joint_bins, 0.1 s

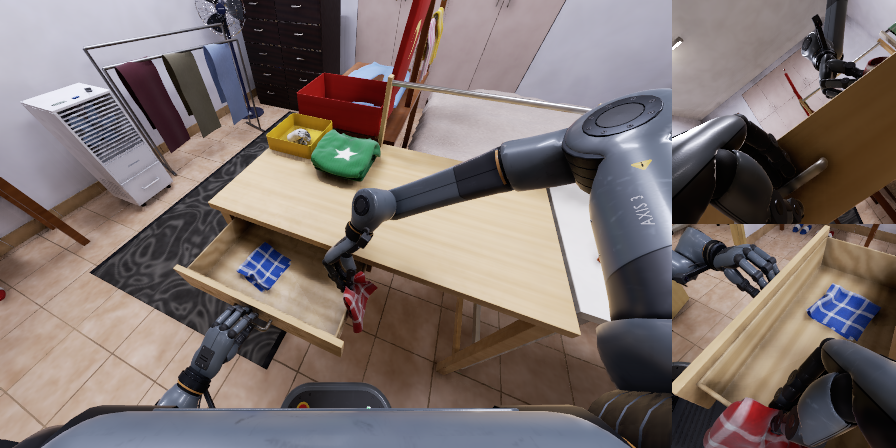R joints 96 46 -122 97 -38 41 147, 381 -23 766, -52 -23 -82, 20 90 -38, 0, tips 14 38 124, 24 51 125, 6 53 126, -13 48 121. L joints -53 18 -11 108 -24 44 29, 312 219 701, 74 -36 -57, -52 23 -82, 22, tips 17 -27 124, 25 -66 125, 6 -66 125, -14 -66 121. Torso joints 559. Base. Head 0 50. Camera 127 0 1310, 64 0 -77, 0 -100 0

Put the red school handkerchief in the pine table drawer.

129 125 127 127 127 126 131 0 128 128 128 128 128 128 128 128 128 128 128 128 128 128 128 128 128 128 128 60 128 128 128 128 128 128 128 128 128 128 128 128 128 128 128 128 128 128
